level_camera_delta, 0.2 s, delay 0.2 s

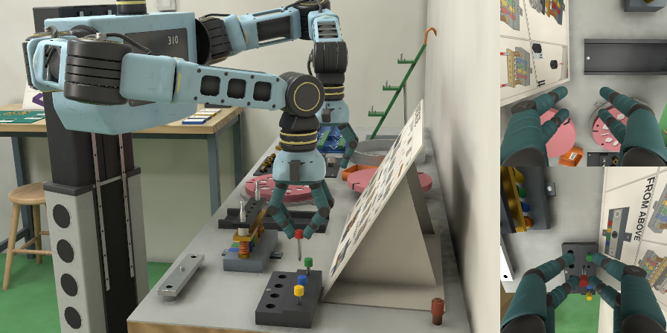R 70 372 1010, 1 100 0, 97 -1 -22, 22, tips 19 -19 131, 19 19 131, -19 13 130, -19 -13 130. L 162 351 1368, 0 100 0, -98 0 22, 44, tips 18 30 131, 19 -30 131, -19 -30 131, -19 30 131. Base. Camera 1302, -1 25 97, 100 4 0

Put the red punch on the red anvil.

R462454613500500501499t500500499i500500500m500495498r500505498 L500500501500500500499t500499500i500500500m500500500r500499500 B500500500
